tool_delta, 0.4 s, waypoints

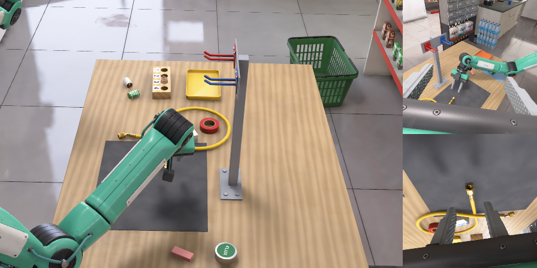R -55 978 1138, -8 85 52, -99 0 -15, 42. L -292 504 1362, 55 31 -77, -83 9 -55, 110. Camera 1062, 2 62 78, 100 -3 0

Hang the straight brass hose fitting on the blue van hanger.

R511503563502499502501 L500500500500500500500
